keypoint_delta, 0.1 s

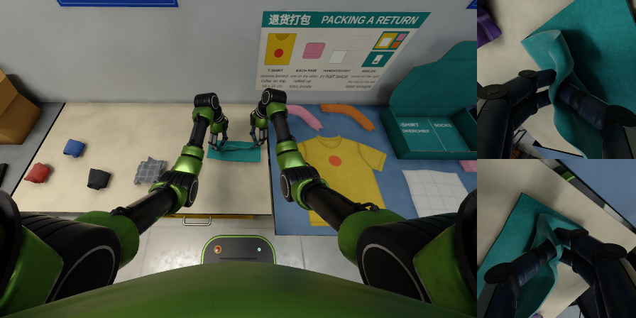R 89 760 485, -1 88 -48, 62 -37 -69, 0, tips 0 -5 146, 12 5 147, -12 5 147. L -94 767 462, -8 86 -50, 64 43 63, 0, tips 0 7 142, 12 -8 145, -12 -7 145. Base. Head 0 62. Camera 1614, 0 89 47, 100 0 0

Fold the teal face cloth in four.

R499491485500504512500505511t500527484i500480489m500479488 L502491480499505511501505509t500482490i500514493m500514493 B500500500 E501500
